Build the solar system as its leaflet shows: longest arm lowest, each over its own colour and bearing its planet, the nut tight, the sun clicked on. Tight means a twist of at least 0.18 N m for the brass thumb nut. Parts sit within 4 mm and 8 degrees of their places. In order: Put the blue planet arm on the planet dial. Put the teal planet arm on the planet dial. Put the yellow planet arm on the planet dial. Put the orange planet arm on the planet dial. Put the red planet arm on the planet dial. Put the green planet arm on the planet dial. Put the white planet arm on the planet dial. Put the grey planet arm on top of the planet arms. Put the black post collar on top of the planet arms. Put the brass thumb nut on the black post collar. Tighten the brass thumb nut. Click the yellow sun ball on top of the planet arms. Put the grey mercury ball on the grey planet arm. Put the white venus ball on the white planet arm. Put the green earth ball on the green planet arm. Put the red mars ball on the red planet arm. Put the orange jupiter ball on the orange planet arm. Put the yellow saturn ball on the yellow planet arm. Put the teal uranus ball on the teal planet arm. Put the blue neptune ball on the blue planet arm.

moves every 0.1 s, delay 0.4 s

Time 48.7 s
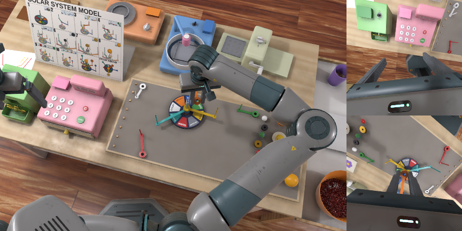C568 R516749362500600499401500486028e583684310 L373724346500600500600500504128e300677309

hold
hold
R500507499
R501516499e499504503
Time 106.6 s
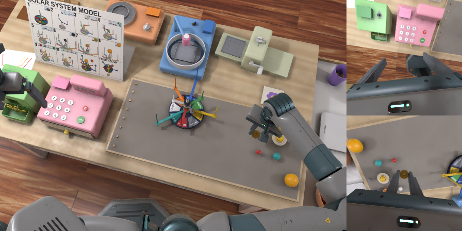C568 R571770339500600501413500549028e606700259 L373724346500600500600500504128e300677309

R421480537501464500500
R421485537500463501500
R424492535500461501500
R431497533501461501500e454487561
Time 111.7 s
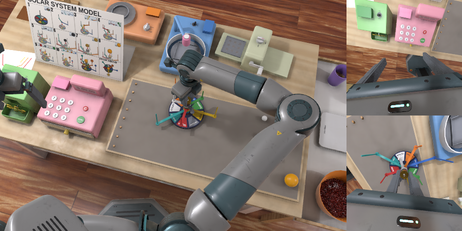C568 R508765370500600500575500566028e576683319 L373724346500600500600500504128e299676309

R501500499499572500500
R501500499499572500500e498497502
R501500499500572500500
R501500499500572500500e497495502
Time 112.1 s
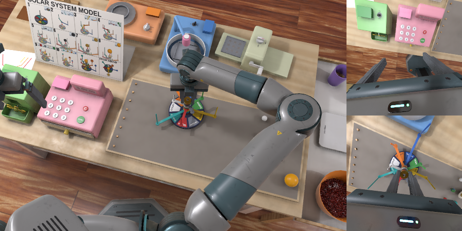C568 R508765370500600501599500488028e576681319 L373724346500600500600500504128e299676309

R501500498500572500500
R500500498499568500500
R500500498499548500500e497496502
hold
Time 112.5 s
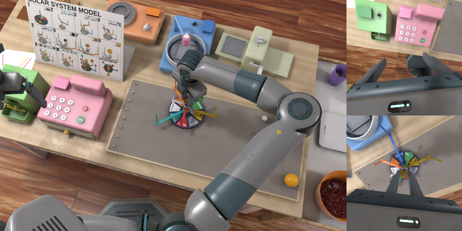C568 R508765370500600500556500417028e575680319 L373724346500600500600500504128e299676309

hold
hold
hold
R500500499500500500511
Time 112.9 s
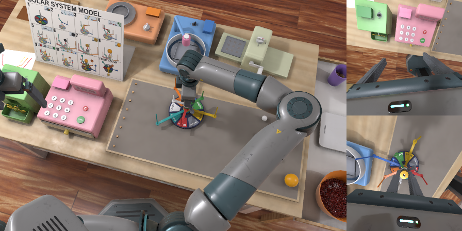C568 R509765370500600500488500401027e575679319 L373724346500600500600500504128e299676309

hold
hold
hold
R500499499500497500500
R500499499500477500500
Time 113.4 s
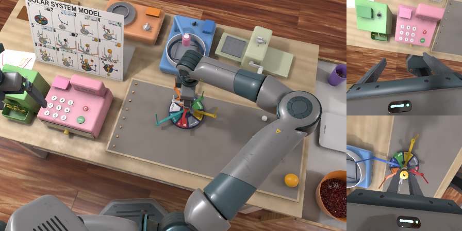C568 R509765369500600500486500401037e575678319 L373724346500600500600500504128e299676309

R500499499500454500500
R500499499500437500500e501506501
R500499499500431500500
R500498499500429500500
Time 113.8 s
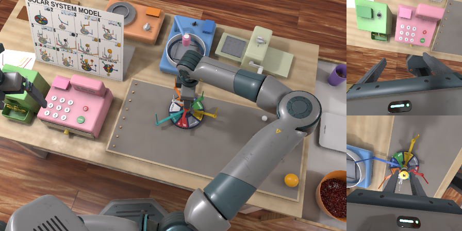C568 R509766370500600500488500401038e575678319 L373724346500600500600500504128e299676309

R500499499500428500500e499504502
R500499499500428500500
R500499499501429500500
R500498499501429500500e499502501
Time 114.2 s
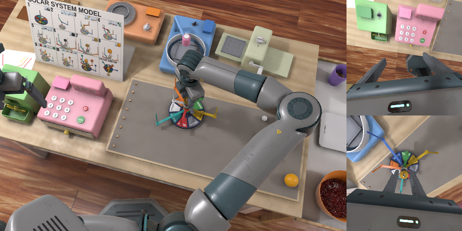C568 R509765370500600500555500417038e575680319 L373724346500600500600500504128e299676309

R500499499501429500500
R500499499500429500500
R499499499500429500500
R500499499500429500500e499504502
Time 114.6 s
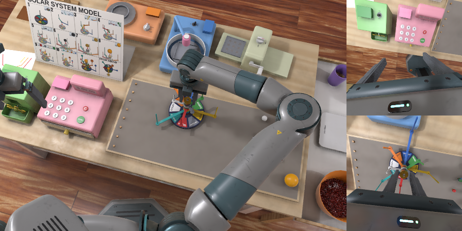C568 R509765369500600500599500487038e575681319 L373724346500600500600500504128e299676309

R500499499501428500500
R500499499501428500500
R500499499500429500500e499503502
R500499499500429500500
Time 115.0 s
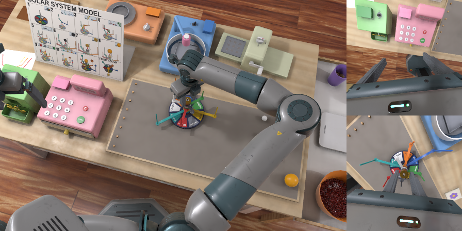C568 R508765369500600500576500565038e576682319 L373724346500600500600500504128e299676309

R500499499500429499500
R500499499501429500500e498502502
R500499499500429500500
R500498499500429500500
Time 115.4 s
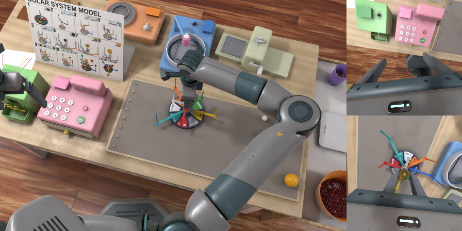C568 R509765369500600500501500600038e576684319 L373724346500600500600500504128e299676309

R500499499500429499500
R500499499501429500500e498502502
R500499499501428500500
R500499499500428500500
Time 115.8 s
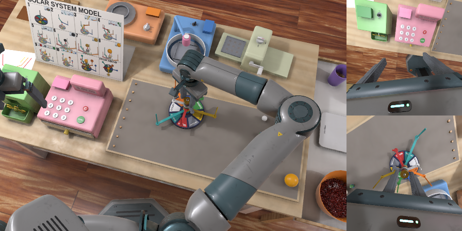C568 R509765370500600500426500567038e576684319 L373724346500600500600500504128e299676309

R500499499500432499500
R500499499500453499500
R499499499500475500500
R500499499
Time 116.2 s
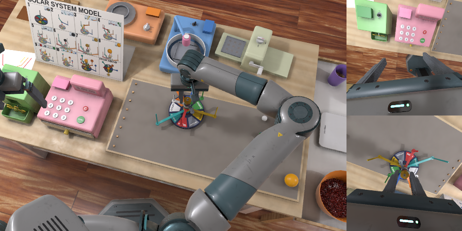C568 R509765369500600500401500489038e576685319 L373724346500600500600500504128e299677309

hold
hold
R500499499501501500462
hold
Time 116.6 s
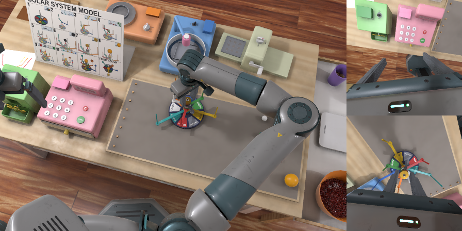C568 R508765369500600500420500441038e576687319 L373724346500600500600500504128e299676309

hold
R500499500500500500500
R500499500500504500500
R500499500500523500500e499496501
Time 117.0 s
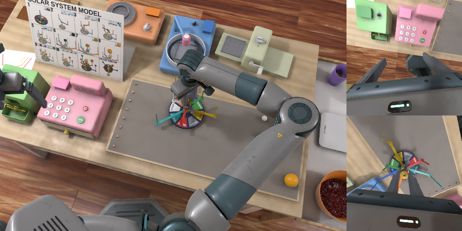C568 R508765369500600500420500440027e577687319 L373724346500600500600500504128e299676309

R500499500500546500500
R500499500500563500500
R501499500500570500500e497496502
R501499500500572500500
R501499500500572500500
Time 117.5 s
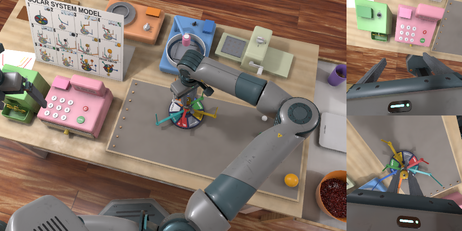C568 R508765369500600500416500446027e577687319 L373724346500600500600500504128e299676309

R501499500500572500500
R501499500500572500500e498498502
R501499500500572500500
R502499499500572500500e498495501
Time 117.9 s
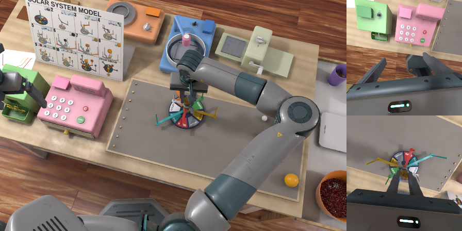C568 R508765369500600500402500520027e576685319 L373724346500600500600500504128e299677309

R502499499500572500500
R502499499500572500500e498495501
R502499499500572500500
R502499499500572501500
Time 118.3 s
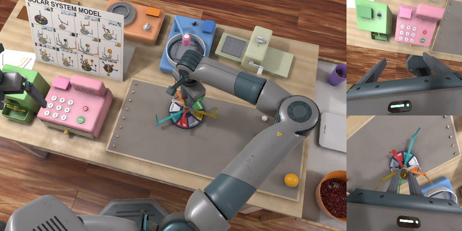C568 R508765369500600500450500587027e576685319 L373724346500600500600500504128e299676309

R502499498500572501500e498496501
R501499498500572501500
R501499498499572500500
R501499498499572500500e497496502
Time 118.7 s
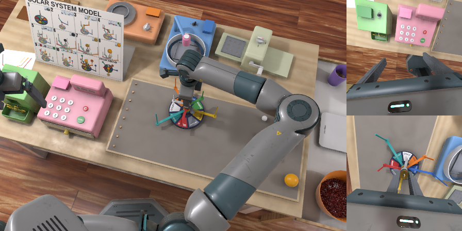C568 R508765370500600500531500595027e576683319 L373724346500600500600500504128e299676309

R501499498499572500500
R501499498500572501500
R501499498500572501500e498496501
R501499498500572501500
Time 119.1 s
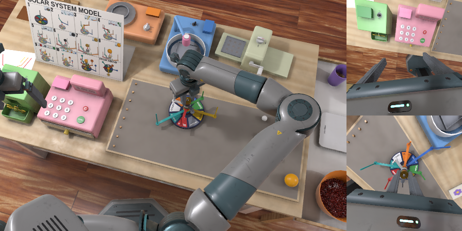C568 R508765370500600500592500539027e576682319 L373724346500600500600500504128e299676309

R501499498500572501500
R500499498500572501500e498496501
R500499498500572500500
R500499498500568500500
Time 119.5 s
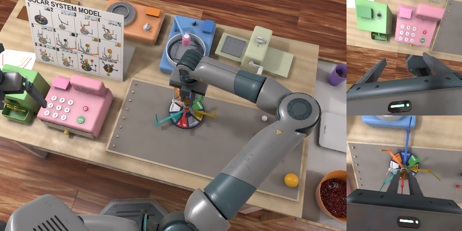C568 R508765370500600500590500457027e575681319 L373724346500600500600500504128e299676309

R500499498500548500500
R500499498500525500500
hold
hold
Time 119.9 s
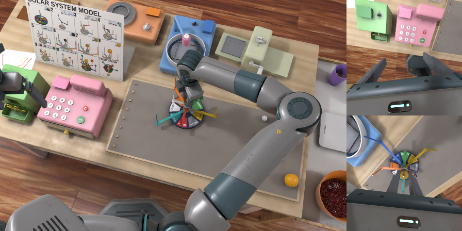C568 R509765370500600500528500404027e575679319 L373724346500600500600500504128e299676309

R500499499
R500499499500500500511
hold
hold
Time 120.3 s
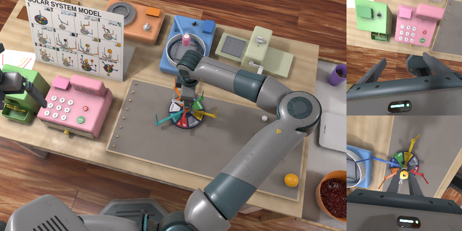C568 R509765370500600500486500401027e575679319 L373724346500600500600500504128e299676309

hold
R500499499500496500500
R500499499500477500500e499500501
R500499499500454500500
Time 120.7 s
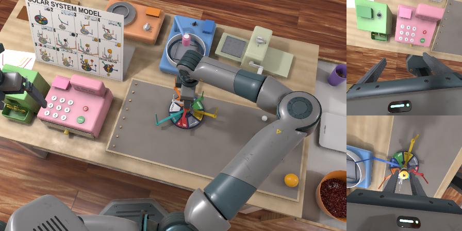C568 R509765369500600500486500401038e575679319 L373724346500600500600500504128e299676309

R500499499500437500500
R500499499500430500500e499504502
R500499499500429500500
R500499499500428500500
R500499499501428500500e499505502
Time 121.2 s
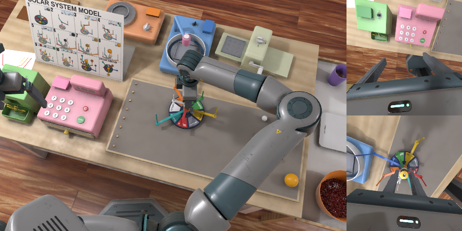C568 R509765369500600500508500400038e575679319 L373724346500600500600500504128e299676309

R500499499501428500500
R500499499501428500500
R500499499500428500500e499504502
R500500499500429500500
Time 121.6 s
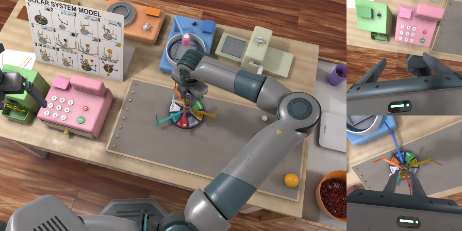C568 R509765369500600500579500439038e575680319 L373724346500600500600500504128e299676309

R499499499500429500500
R499499499501429500500e500504501
R500499499501428500500
R500499499500428500500
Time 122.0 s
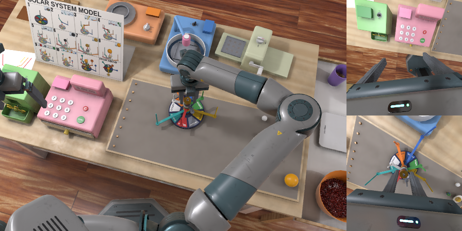C568 R509765369500600500598500520038e576682319 L373724346500600500600500504128e299676309

R500499499500428500500e500503501
R500499499500428500500
R500499499500428500500
R500499499500428499500e499503502
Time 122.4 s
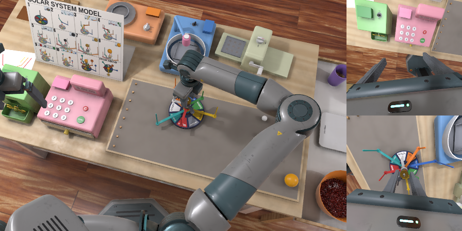C568 R508765370500600500550500586038e576683319 L373724346500600500600500504128e299676309

R500499499501429499500
R500499499501429500500
R500499499500429500500e500504501
R500499499500428500500
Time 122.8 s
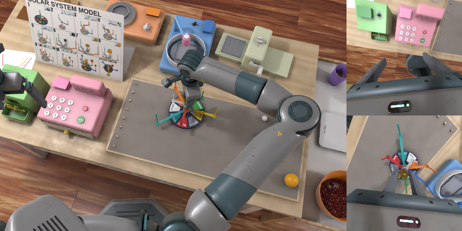C568 R509765369500600500468500595038e576684319 L373724346500600500600500504128e299676309

R500499499500432499500e499502502
R500500499500452500500
R500499499500475500500
R500499499500492500500
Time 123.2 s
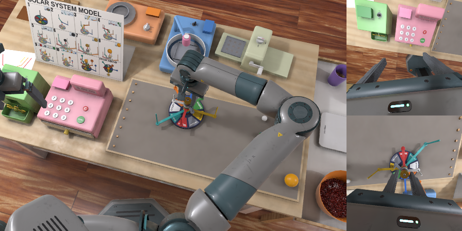C568 R509765369500600500408500539038e577686319 L373724346500600500600500504128e299676309

hold
hold
R500499499500500500462
hold
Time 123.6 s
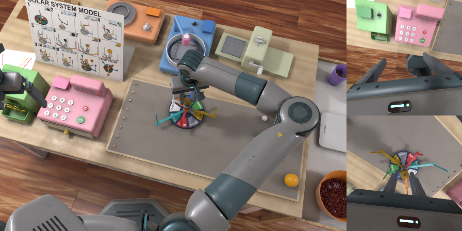C568 R509766369500600500403500477038e577686319 L373724346500600500600500504128e299676309

hold
hold
R501499500501504500500
R501499500500524500500e497496502
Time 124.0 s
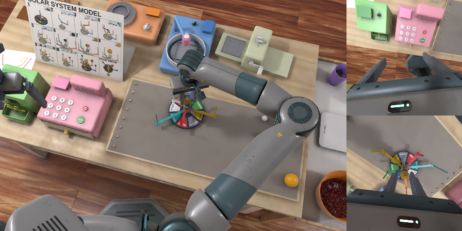C568 R509765369500600500403500476031e577686319 L373724346500600500600500504128e299676309

R501499500500547500500
R501499500500564500500
R501499500500571500500
R501499500500572500500e497496502
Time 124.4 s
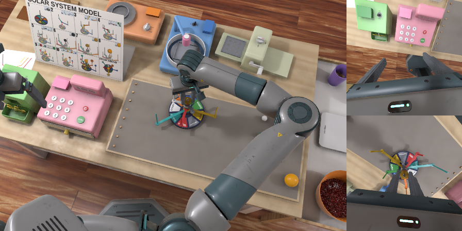C568 R508765369500600500403500478029e577686319 L373724346500600500600500504128e299676309

R501499500500573500500
R501499500500572500500
R502499499500573500500
R502499499500573500500e497495502
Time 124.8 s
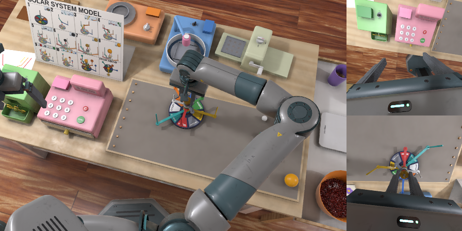C568 R508766369500600500412500547029e576686319 L373724346500600500600500504128e299676309

R502499499500573500500
R502499499499572500500
R502499499499572500500
R502499498499573500500e497496502
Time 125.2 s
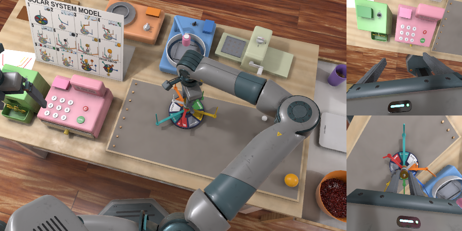C568 R508766370500600500477500597029e576685319 L373724346500600500600500504128e299676309

R502499498499573500500
R502499498499573500500
R501499498499572500500e497495502
R501499498499572500500
